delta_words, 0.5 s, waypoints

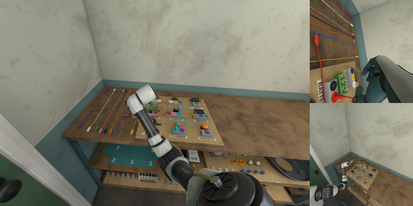R -25 433 605, 37 82 44, -58 -17 80, 17, tips 17 24 107, 17 67 108, 6 44 74, -10 40 66, -21 39 60. Base. Head -41 34. Camera 561, 2 60 80, 100 -4 0

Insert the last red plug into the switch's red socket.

R left 42 down 12 away 6 tipnear 6 cw 10 tipleft 18 close 6t500503499i500497499m500500499r500500500l500500500 B500500500
